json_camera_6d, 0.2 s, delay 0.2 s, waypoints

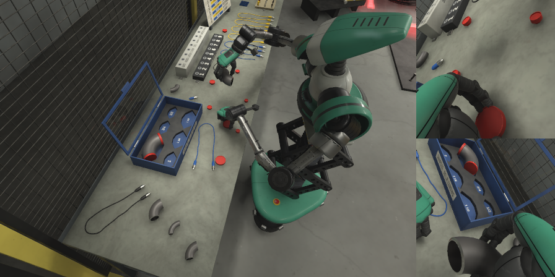R 87 -305 1257, 0 61 80, -92 32 -25, 40, tips 15 19 124, 24 74 125, 6 74 125, -10 43 56, -22 42 51. L 102 -79 1308, -1 60 80, 34 75 -56, 42, tips 15 -17 125, 23 -74 126, 6 -74 125, -10 -40 60, -21 -40 55. Base. Camera 1020, 0 -60 -80
{"right": {"position": [0.087, -0.305, 1.257], "rotation": [0.402, 0.730, -0.553, -0.915, 0.319, -0.246], "gripper": 0.040, "thumb": [0.015, 0.019, 0.124], "index": [0.024, 0.074, 0.125], "middle": [0.006, 0.074, 0.125], "ring": [-0.010, 0.043, 0.056], "little": [-0.022, 0.042, 0.051]}, "left": {"position": [0.102, -0.079, 1.308], "rotation": [0.941, -0.266, 0.210, 0.338, 0.753, -0.565], "gripper": 0.042, "thumb": [0.015, -0.017, 0.125], "index": [0.023, -0.074, 0.126], "middle": [0.006, -0.074, 0.125], "ring": [-0.010, -0.040, 0.060], "little": [-0.021, -0.040, 0.055]}, "base": [0.000, 0.000, 0.000]}

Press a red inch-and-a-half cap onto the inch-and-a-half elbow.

{"right": {"position": [0.065, -0.293, 1.249], "rotation": [0.303, 0.648, -0.699, -0.944, 0.306, -0.126], "gripper": 0.026, "thumb": [0.018, 0.057, 0.110], "index": [0.022, 0.053, 0.120], "middle": [0.006, 0.055, 0.117], "ring": [-0.010, 0.043, 0.056], "little": [-0.022, 0.042, 0.050]}, "left": {"position": [0.102, -0.079, 1.307], "rotation": [0.941, -0.265, 0.210, 0.338, 0.753, -0.565], "gripper": 0.027, "thumb": [0.016, -0.032, 0.122], "index": [0.023, -0.067, 0.124], "middle": [0.006, -0.066, 0.123], "ring": [-0.010, -0.041, 0.057], "little": [-0.021, -0.040, 0.053]}, "base": [0.000, 0.000, 0.000]}
